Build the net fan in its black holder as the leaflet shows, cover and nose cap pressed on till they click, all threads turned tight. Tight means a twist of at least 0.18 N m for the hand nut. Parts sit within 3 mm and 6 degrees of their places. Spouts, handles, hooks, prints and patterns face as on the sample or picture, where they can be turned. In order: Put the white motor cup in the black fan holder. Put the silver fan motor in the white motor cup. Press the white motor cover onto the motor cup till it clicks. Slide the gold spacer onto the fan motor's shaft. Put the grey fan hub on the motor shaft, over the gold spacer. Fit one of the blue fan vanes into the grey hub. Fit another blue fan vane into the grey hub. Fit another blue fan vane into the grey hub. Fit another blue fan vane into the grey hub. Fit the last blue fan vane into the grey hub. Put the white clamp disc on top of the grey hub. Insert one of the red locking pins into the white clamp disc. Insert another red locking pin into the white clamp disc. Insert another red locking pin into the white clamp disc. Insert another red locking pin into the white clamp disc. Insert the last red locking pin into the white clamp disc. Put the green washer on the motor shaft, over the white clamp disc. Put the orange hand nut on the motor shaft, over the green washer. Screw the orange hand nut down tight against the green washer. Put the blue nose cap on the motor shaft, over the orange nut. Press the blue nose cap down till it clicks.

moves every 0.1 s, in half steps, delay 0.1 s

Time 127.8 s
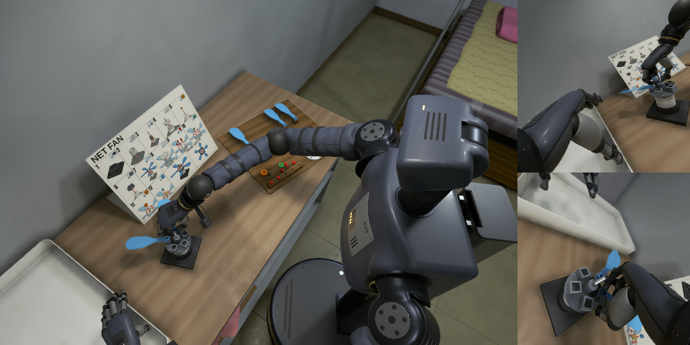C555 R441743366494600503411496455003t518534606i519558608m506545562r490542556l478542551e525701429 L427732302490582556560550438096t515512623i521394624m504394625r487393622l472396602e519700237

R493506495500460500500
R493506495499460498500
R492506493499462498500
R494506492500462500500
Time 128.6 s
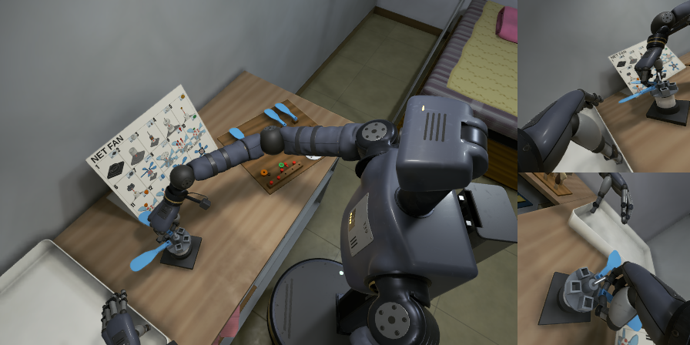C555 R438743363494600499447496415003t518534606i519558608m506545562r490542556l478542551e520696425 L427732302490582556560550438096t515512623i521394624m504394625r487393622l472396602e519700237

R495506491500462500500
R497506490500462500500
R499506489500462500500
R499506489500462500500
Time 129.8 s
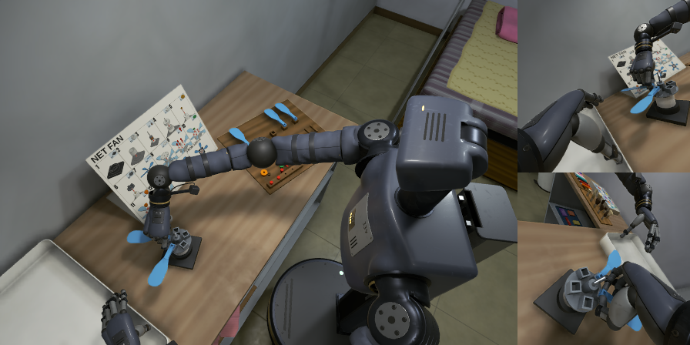C555 R437743359495600496497496400003t518534606i519558608m506545562r490542556l478542551e511689407 L426732302490582556560550438096t515512623i521394624m504394625r487393622l472396602e519700237

Rt500498500i500502500
Rt500496501i500504500
Rt500495501i500505501
Rt499493500i498509500m500499505r500500503l501498502
Rt499493500i498508500m500499506r500499504l500499503
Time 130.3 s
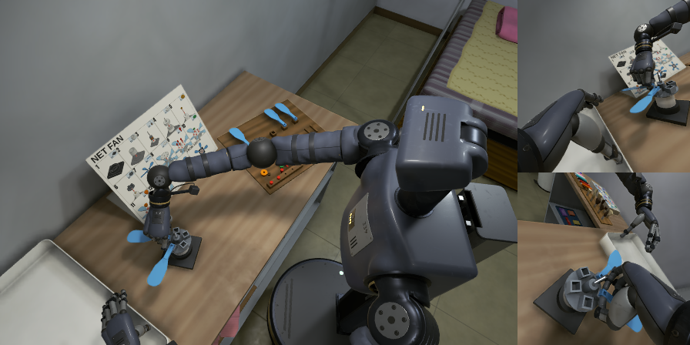C555 R437744359495600496497496400007t518531606i519560608m506545562r490542556l478542551e511689407 L426732302490582556560550438096t515512623i521394624m504394625r488393622l472396602e519700237

Rt499494501i499503500m500500507r500498507l501498506
Rt500498501m500500506r500500504l500499504
Rt500503500i500499500m500500505r500500503l500500503
Rr500500502l500500502
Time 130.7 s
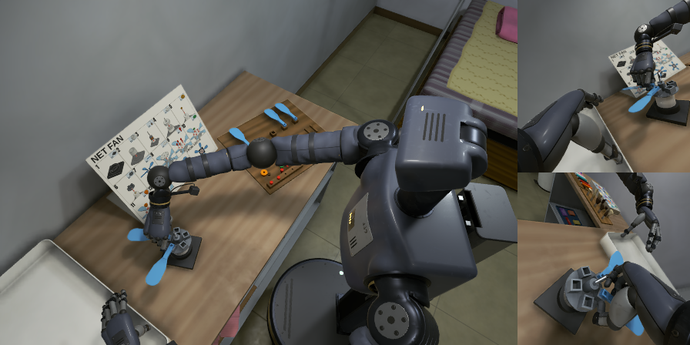C555 R437744359495600496497496400017t517524607i517567608m506544571r490541562l478539557e511689407 L426732302490582556560550438096t515512623i521394624m504394625r488393622l472396602e519700237

Rt500503500m500500502r500500502
Rr500500502
R501498502l501500501
Rr500499501
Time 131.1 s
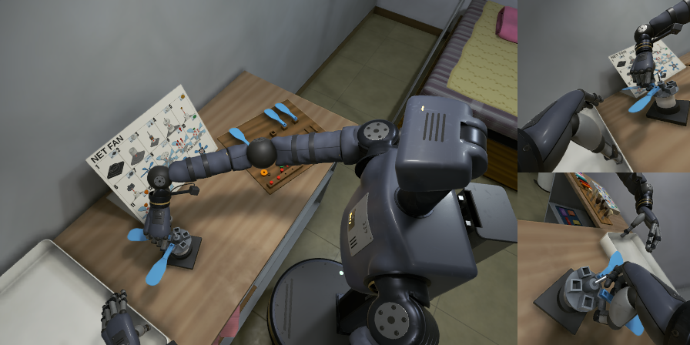C555 R437744359495600496497496400013t517528607i517567608m506544574r490541565l478539559e511689407 L426732302490582556560550438096t515512623i521394624m504394625r487393622l472396602e519700237

hold
hold
R500488500t500499500
R500476500
R502462504
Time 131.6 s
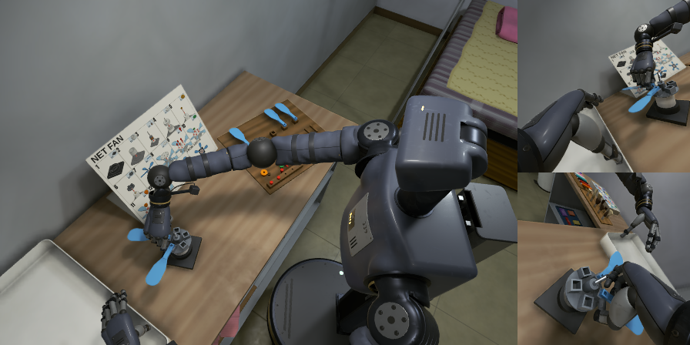C555 R437743359495600496497496400013t517528607i517567608m506544574r490540566l479539559e511689407 L426732302490582556560550438096t515512623i521394624m504394625r487393622l472396602e519700237

R506454511500504500500e502486533
R515446528499508498500
R529448550499510498500
R542464575499514498500
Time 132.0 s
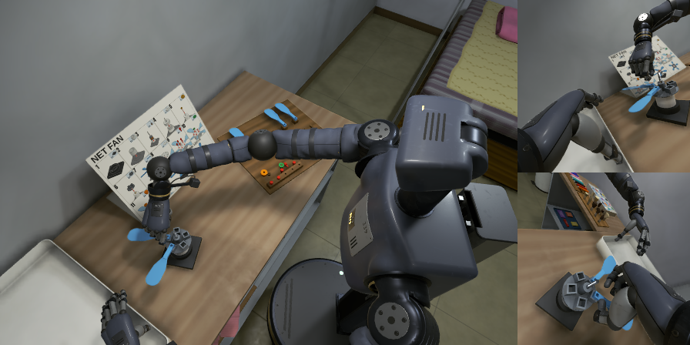C555 R438735360495600496495496400013t517527607i517567608m506544574r490540566l479539559e512687415 L426732302490582556560550438096t515512623i521394624m504394625r487393622l472396602e519700237

R551480591499520498500
R554498596499522498500
R555508595499522498500e573512597
R555516593501520497500
